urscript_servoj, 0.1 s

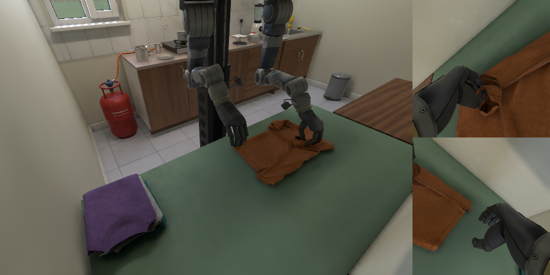R joints 22 -26 -4 133 10 -68 -17, 336 -233 925, 7 1 -100, 100 -3 7, 47, tips 15 16 124, 21 78 125, 4 78 125, -13 79 122, -28 80 109. L joints -10 1 -16 97 -19 -66 32, 449 81 833, 0 0 -100, -100 -6 0, 3, tips 17 -42 120, 21 -58 123, 4 -63 124, -13 -62 122, -28 -64 110. Torso joints 658. Base. Camera 733 -627 1354, -66 44 -61, 57 82 -2
servoj([0.3784, -0.4544, -0.0732, 2.3199, 0.1817, -1.1809, -0.3047]) # right
rq_move(129) # right
set_thumb([0.015, 0.016, 0.124]) # right
set_index([0.021, 0.078, 0.125]) # right
set_middle([0.004, 0.078, 0.125]) # right
set_ring([-0.013, 0.079, 0.122]) # right
set_little([-0.028, 0.080, 0.109]) # right
servoj([-0.1751, 0.0220, -0.2774, 1.6919, -0.3289, -1.1529, 0.5649]) # left
rq_move(246) # left
set_thumb([0.017, -0.042, 0.120]) # left
set_index([0.021, -0.058, 0.123]) # left
set_middle([0.004, -0.063, 0.124]) # left
set_ring([-0.013, -0.062, 0.122]) # left
set_little([-0.028, -0.064, 0.110]) # left
set_torso([0.658])
set_base([0.000, 0.000, 0.0000])

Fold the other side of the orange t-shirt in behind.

set_little([-0.027, 0.080, 0.109]) # right
servoj([-0.1766, 0.0183, -0.2788, 1.6967, -0.3313, -1.1552, 0.5672]) # left
rq_move(255) # left
set_thumb([0.016, -0.044, 0.120]) # left
set_index([0.021, -0.056, 0.123]) # left
set_middle([0.004, -0.060, 0.124]) # left
set_ring([-0.013, -0.059, 0.122]) # left
set_little([-0.028, -0.061, 0.110]) # left
set_base([0.000, 0.000, -0.0002])
